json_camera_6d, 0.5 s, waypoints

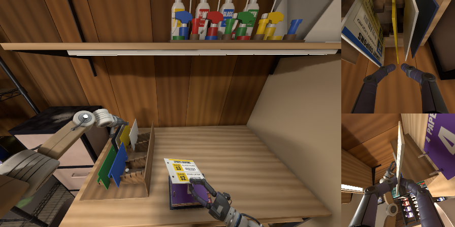R 89 293 479, -71 -35 61, -29 93 21, 0, tips 0 -7 145, 0 7 146. L -313 71 739, -3 21 98, -100 2 -3, 11, tips 0 14 146, 0 -14 147. Base. Head -2 32. Camera 1502, 0 -85 -53
{"right": {"position": [0.089, 0.293, 0.479], "rotation": [0.644, 0.026, 0.764, -0.287, 0.935, 0.210], "gripper": 0.000, "thumb": [0.000, -0.007, 0.145], "index": [0.000, 0.007, 0.146]}, "left": {"position": [-0.313, 0.071, 0.739], "rotation": [0.025, 0.977, -0.210, -0.999, 0.018, -0.033], "gripper": 0.011, "thumb": [0.000, 0.014, 0.146], "index": [0.000, -0.014, 0.147]}, "base": [0.000, 0.000, 0.000], "head": [-0.033, 0.559]}

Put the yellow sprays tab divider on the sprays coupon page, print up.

{"right": {"position": [0.097, 0.366, 0.502], "rotation": [0.856, -0.270, 0.441, -0.006, 0.848, 0.530], "gripper": 0.000, "thumb": [0.000, 0.020, 0.128], "index": [0.000, -0.031, 0.118]}, "left": {"position": [-0.313, 0.073, 0.741], "rotation": [0.023, 0.978, -0.209, -0.999, 0.016, -0.035], "gripper": 0.010, "thumb": [0.000, 0.014, 0.146], "index": [0.000, -0.013, 0.147]}, "base": [0.000, 0.000, 0.000], "head": [-0.032, 0.560]}
